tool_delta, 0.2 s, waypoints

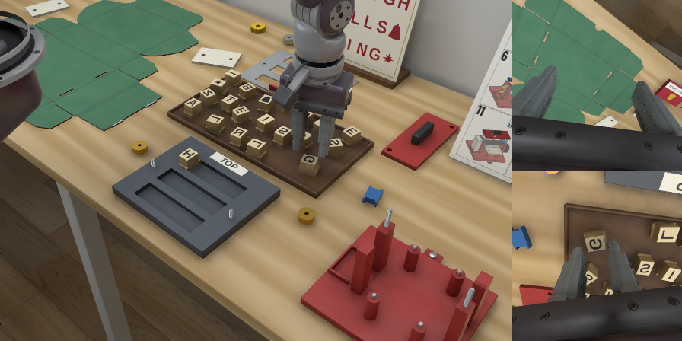R 80 540 676, -1 100 0, -92 -1 39, 30. L -503 344 931, 0 100 0, -95 0 30, 94. Base. Camera 1396, -1 66 75, 100 1 0

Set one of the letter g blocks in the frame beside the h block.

R500500502500500500500 L500501500500500500500 B500500500
